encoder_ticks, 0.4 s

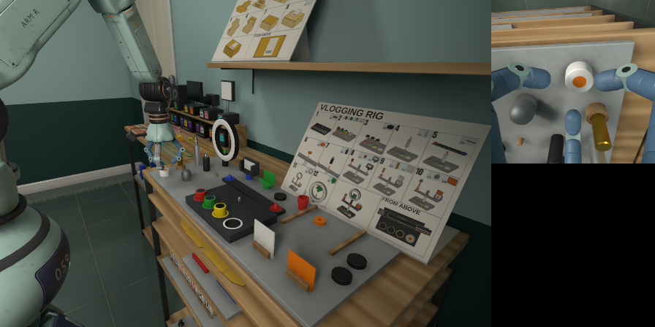R joints -50 33 110 -11 33 -16, 282 364 871, 0 0 -100, 26 97 0, 47, tips 0 -33 135, 27 16 132, -27 16 132. Torso joints 279. Base. Camera 281 -512 1195, 30 89 -35, 95 -32 1
1478,2426,3297,1925,2421,1866,47,0,-33,135,27,16,132,-27,16,132,279,0,0,2048

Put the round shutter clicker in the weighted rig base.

1473,2443,3288,1926,2407,1876,48,0,-32,133,28,16,132,-28,16,132,279,0,0,2048
